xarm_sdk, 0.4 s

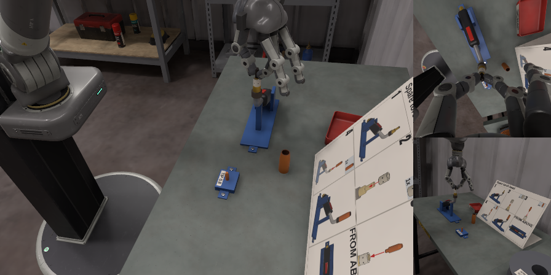R 664 25 237, 0 0 -100, 85 -53 0, 2, tips 0 -14 175, 30 97 176, 0 11 178, -30 95 176. Camera 708 -630 629, -21 71 -68, 98 20 -9
arm.set_servo_cartesian([664.0, 24.7, 236.9, 179.8, 0.2, 58.1])
arm.set_gripper_position(13)
arm.move_thumb(0.0, -14.3, 174.7)
arm.move_index(30.3, 97.0, 175.8)
arm.move_middle(0.0, 11.4, 177.6)
arm.move_ring(-30.3, 95.4, 175.9)

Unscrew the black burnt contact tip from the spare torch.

arm.set_servo_cartesian([663.8, 25.9, 238.7, 180.3, 0.1, 103.3])
arm.set_gripper_position(0)
arm.move_thumb(0.0, 18.6, 154.5)
arm.move_index(30.3, 97.4, 175.7)
arm.move_middle(0.0, -39.9, 139.0)
arm.move_ring(-30.3, 94.8, 175.7)
